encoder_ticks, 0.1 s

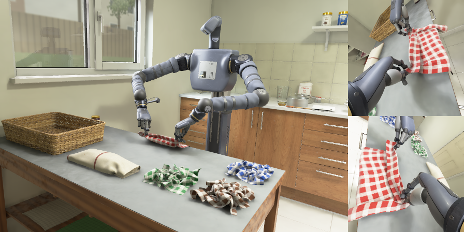R joints 63 40 -85 86 77 -40 -12, 572 -119 62, 0 0 -100, 57 82 0, 0, tips 10 50 120, 21 38 121, 6 63 124, -10 42 56, -22 42 51. L joints 52 36 -66 82 79 -53 -32, 570 121 62, 0 0 -100, -43 90 0, 0, tips 18 -64 118, 24 -70 125, 5 -35 116, -10 -42 56, -22 -42 51. Torso joints 756. Base. Camera 1664 813 463, -81 -55 -21, -57 82 4
2762,2500,1086,3022,2928,1592,1912,0,10,50,120,21,38,121,6,63,124,-10,42,56,-22,42,51,2637,2463,1303,2979,2946,1450,1686,0,18,-64,118,24,-70,125,5,-35,116,-10,-42,56,-22,-42,51,756,0,0,2048

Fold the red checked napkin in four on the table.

2767,2477,1096,2974,2958,1585,1871,0,20,74,105,17,30,116,5,47,117,-10,43,56,-22,42,51,2649,2438,1308,2927,2962,1443,1653,0,21,-85,104,22,-50,119,5,-35,116,-10,-42,56,-21,-41,52,756,0,0,2048
